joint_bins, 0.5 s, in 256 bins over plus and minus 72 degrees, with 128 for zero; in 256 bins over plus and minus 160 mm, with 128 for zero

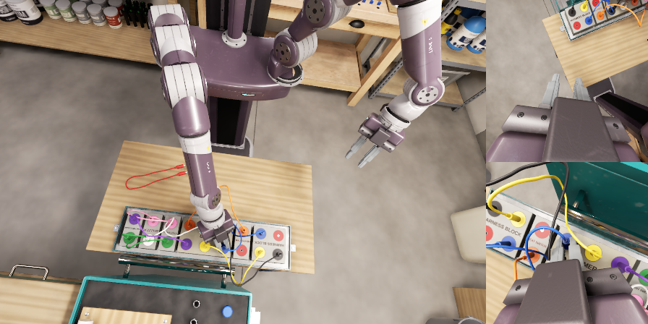R joints -20 71 -5 78 -135 -8 124, 624 42 66, 43 26 -86, 54 -84 1, 12. L joints 46 17 1 117 -142 -46 73, 384 386 296, 38 -25 -89, -56 -83 -1, 30. Torso joints 810. Base. Camera 706 28 873, -42 6 -90, -8 99 11

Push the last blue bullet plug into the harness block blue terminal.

128 128 128 128 128 128 128 26 128 128 128 128 128 128 128 83 128 128 128 128
